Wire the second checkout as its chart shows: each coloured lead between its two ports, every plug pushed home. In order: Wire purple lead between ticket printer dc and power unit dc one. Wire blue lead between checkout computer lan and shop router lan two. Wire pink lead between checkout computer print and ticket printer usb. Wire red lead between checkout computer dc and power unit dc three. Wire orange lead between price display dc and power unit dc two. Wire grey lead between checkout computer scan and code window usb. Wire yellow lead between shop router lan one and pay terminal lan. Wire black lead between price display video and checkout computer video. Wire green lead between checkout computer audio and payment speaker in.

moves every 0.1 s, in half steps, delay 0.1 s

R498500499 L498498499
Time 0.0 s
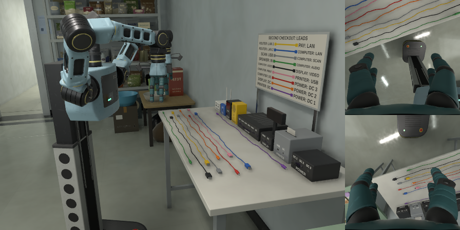C516 R484556520500600500515500599112t519434631i519566631m481566631r481434631e424494473 L489555613500600500485500401112t519566631i519434631m481434631r481566631e442503673

R498494499 L498494501
R498480501e502482501 L498480501e502482499
R498460501e501464502 L498462501e500464500
R496444501e501448502 L498444499e499448498
R496438499e501444502 L496438499e499444498
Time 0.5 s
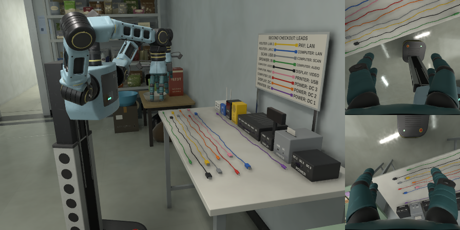C516 R485554520500600500515500599112t519434631i519566631m481566631r481434631e424492473 L489552613500600500485500401112t519566631i519434631m481434631r481566631e442500673

R496438499e501444502 L496438499e499442498
R498444499e502446499 L498444499e502444499
R498456501e504448499 L498456499e504448501
Le504466501
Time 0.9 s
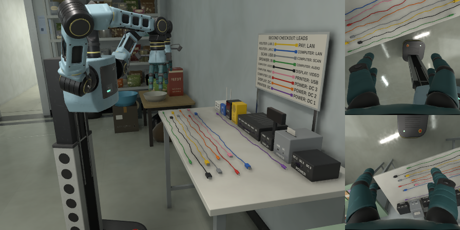C516 R484543520500600500515500599112t519434631i519566631m481566631r481434631e423483473 L489542613500600500485500401112t519566631i519434631m481434631r481566631e442491673

hold
hold
L498498501
R498498499
hold
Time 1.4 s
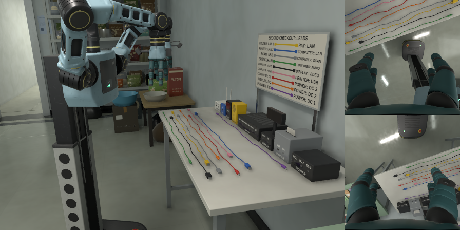C516 R484541520500600500515500599112t519434631i519566631m481566631r481434631e424478473 L489539613500600500485500401112t519566631i519434631m481434631r481566631e442487673

hold
R498498499502500499500
R498496499508502498500
R498492499517504495500e482502486
R500484500531506491500e464504477
R502476499546508485500e447510467
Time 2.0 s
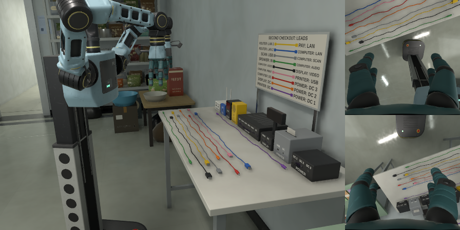C516 R485540520501600504516496599112t519434631i519566631m481566631r481434631e423479472 L489539613500600500485500401112t519566631i519434631m481434631r481566631e442487673

R507462502561512479500e433520454
R515446502575516471500e422534443
R523424502589520463500e413550435
R532402495603524453500e407570428
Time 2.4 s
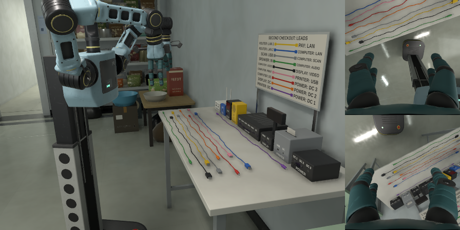C516 R486535521512593534520464591112t519434631i519566631m481566631r481434631e412481465 L489539613500600500485500401112t519566631i519434631m481434631r481566631e442487673

R537380483613530444500e409590426
R544364465620540439500e419614425
R547360445624548445500e438634428
R552376432624554455500e467652434
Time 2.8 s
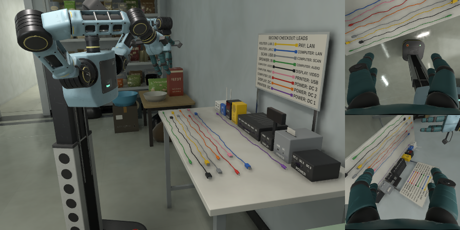C516 R493515520544549575512414549112t519434631i519566631m481566631r481434631e397495453 L489539613500600500485500401112t519566631i519434631m481434631r481566631e442487673

R557412430621554472500e501662444
R565462449606552493500e535660455
R568510475571546503500
R565546511528542511500
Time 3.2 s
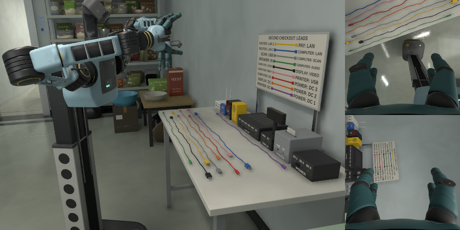C516 R503497508571484569498402480112t519434631i519566631m481566631r481434631e394520443 L489539613500600500485500401112t519566631i519434631m481434631r481566631e442487673

R559568531484538509500
R548582547446534509500e575538500 Le500500500
R535594552417524509500e569512502
R520602557399514510500e566492505
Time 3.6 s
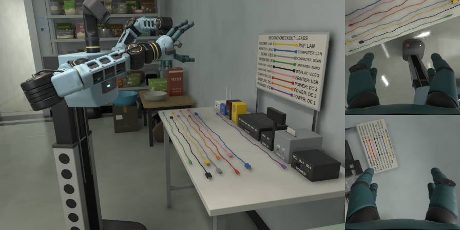C516 R514506510585485550497403477112t519434631i519566631m481566631r481434631e406534441 L489539613500600500485500401112t519566631i519434631m481434631r481566631e442487673

R504610559389502512500e560480508 Le502498499
R489612557384490516500e559468511 Le502502499
R478612548382482516500e553458512
R466608534383474518500e550454515
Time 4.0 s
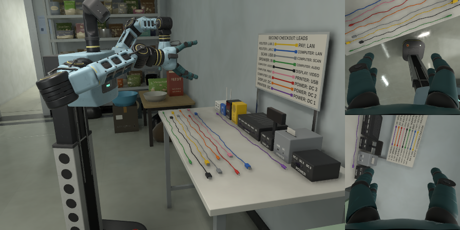C516 R517525519587519545502407536112t519434631i519566631m481566631r481434631e416532442 L489539613500600500485500401112t519566631i519434631m481434631r481566631e442486673

R459602518387470519500e539450512
R454590500396466521500e531450514
R453578488406466520500e523448514
R455564479417470521500e518450514
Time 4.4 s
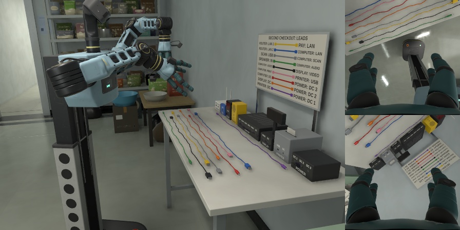C516 R511543523577553534499448585112t519434631i519566631m481566631r481434631e422525444 L489539613500600500485500401112t519566631i519434631m481434631r481566631e442487673

R460552474429474520500e513458511
R466538474443478518500e511464511
R473526478456482514500e507472509
R481516484472488510500
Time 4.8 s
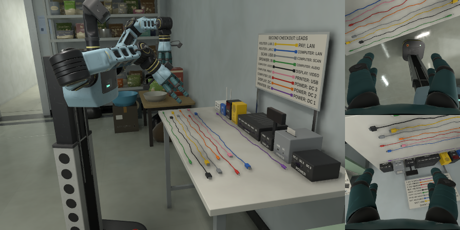C516 R504554519566573518487488598112t519434631i519566631m481566631r481434631e424518446 L489539613500600500485500401112t519566631i519434631m481434631r481566631e442487673

hold
hold
R498500499498500501500
hold
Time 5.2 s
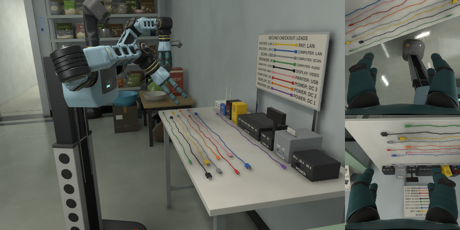C516 R502556517562578512482500598112t519434631i519566631m481566631r481434631e425516447 L489539613500600500485500401112t519566631i519434631m481434631r481566631e442487673

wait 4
R496498501
R494498502
hold
R496498501
hold
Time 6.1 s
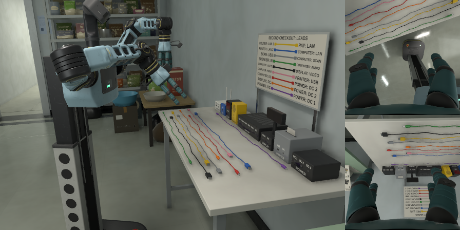C516 R502556517562578511482500598112t519434631i519566631m481566631r481434631e425515447 L489539613500600500485500401112t519566631i519434631m481434631r481566631e442487673

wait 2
L497500497496498499500
L497500490485494500500e492502508
L498502480469488502500e484508517
L500498465451482503500e476516525
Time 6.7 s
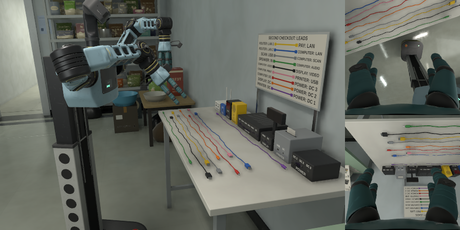C516 R502556517562578512482500598112t519434631i519566631m481566631r481434631e425515447 L489539612500600496487496401112t519566631i519434631m481434631r481566631e442487674

L505492451435474504500e470530535
L512476439418466502500e465542545
L524454431400458505500e462554550
L539428431386448507500e462568556
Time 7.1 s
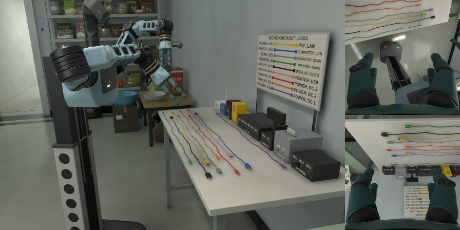C516 R502556517562578512482500598112t519434631i519566631m481566631r481434631e425515447 L491537602501591459502459409112t519566631i519434631m481434631r481566631e437491679

L558402440372438511500e466582555
L579382461364428517500e472594556
L597376492359420529500e483606550
L615386524358414542500e497614542
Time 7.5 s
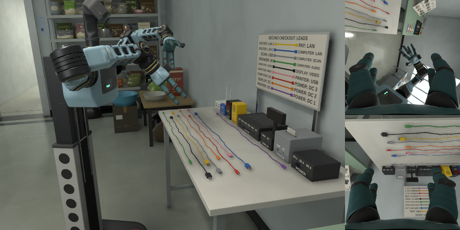C516 R501556517562578512482500598112t519434631i519566631m481566631r481434631e425515447 L501520592521543412531412464112t519566631i519434631m481434631r481566631e431503688

L627416554364412557500e512614530
L634458573375410572500
L630514580389412587500
L612572566408418601500
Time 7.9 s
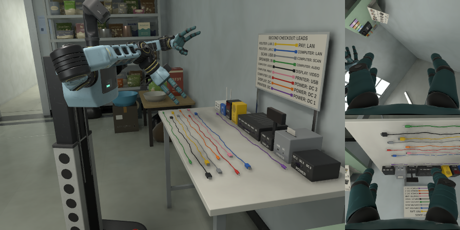C516 R502556517562578512482500598112t519434631i519566631m481566631r481434631e425515447 L523506601561489421554434551112t519566631i519434631m481434631r481566631e432520694

L583626543427428610500e564578491
L544666517449438616500e572570482
L504680501472446616500e571544478
Re500502500 L471666502488448607500e562512478
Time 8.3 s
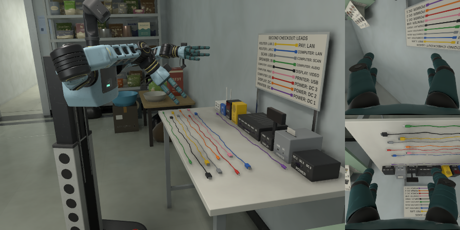C516 R502556517562578511482500598112t519434631i519566631m481566631r481434631e425515447 L538526609588511454546497589112t519566631i519434631m481434631r481566631e441533693

L449634518502448595500e557490480
L440598539509446578500e545482483
Re500498500 L436568555516448566500e535480484
Re500498500 L438548559519452555500e529478486
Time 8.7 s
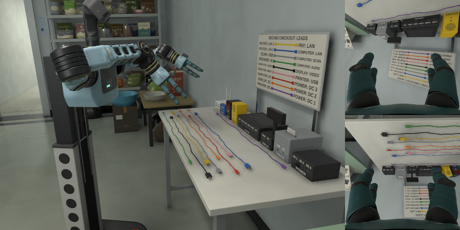C516 R502556517562578511482500598112t519434631i519566631m481566631r481434631e425515447 L531549613581555480514515598112t519566631i519434631m481434631r481566631e449534690

L441532556521458544500e525480487
L447520550520464534500e522482488
L457512539515472525500e514484492
L468506528511480518500
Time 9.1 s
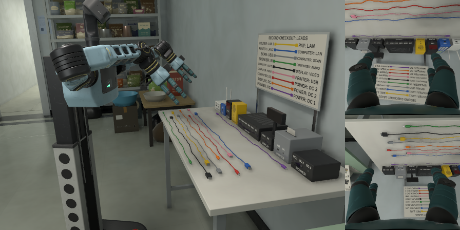C516 R502556517562578511482500598112t519434631i519566631m481566631r481434631e425515447 L521555623567574504489505599112t519566631i519434631m481434631r481566631e452531688

L481502516507488510500
hold
hold
hold
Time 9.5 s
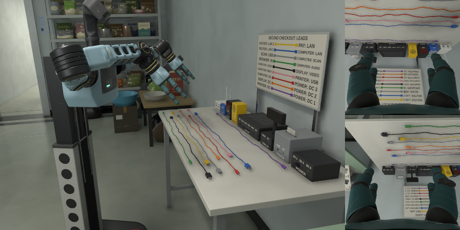C516 R501556517562578511482500598112t519434631i519566631m481566631r481434631e425515447 L518556625562578511482500598112t519566631i519434631m481434631r481566631e453529687

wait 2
L496498499
hold
L496498499
hold
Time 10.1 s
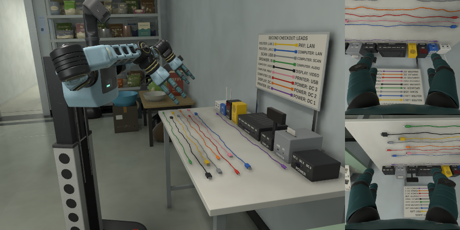C516 R502556517562578511482500598112t519434631i519566631m481566631r481434631e425515447 L518556625562578511482500598112t519566631i519434631m481434631r481566631e454529687

hold
R488522480498504509500t500507500i500493500m500493500r500507500 L495520518498504507500t500493500i500507500m500507500r500493500
R478546458497508518500t500512500i500488500m500488500r500512500 L491546536496508516500t500488500i500512500m500512500r500488500
R469574434495512526500t500512500i500488500m500488500r500512500 L489572557497512526500t500488500i500512500m500512500r500488500
R463588421495516533500t500511500i500489500m500489500r500511500 L486586568497516532500t500489500i500511500m500511500r500489500
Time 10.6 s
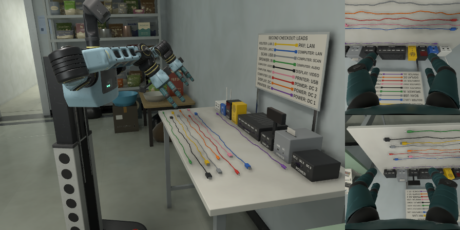C516 R500560513558581509484500599100t519443631i519558632m481558632r481442632e424516446 L518560629558581509484500599100t519557631i519442631m481441631r481558632e451530689

R461598413496518537500t500511500i500489500m500489500r500511500 L487594574498516536500t500489500i500511500m500511500r500489500
R459600412496518538500t500511500i500489500m500489500r500511500 L488600576496518537500t500489500i500511500m500511500r500489500
R458602410496518538500t500511500i500489500m500489500r500511500 L489602578498516536500t500489500i500511500m500511500r500489500
R460602409498518538500t500511500i500489500m500489500r500511500 L489602578498516536500t500489500i500511500m500511500r500489500
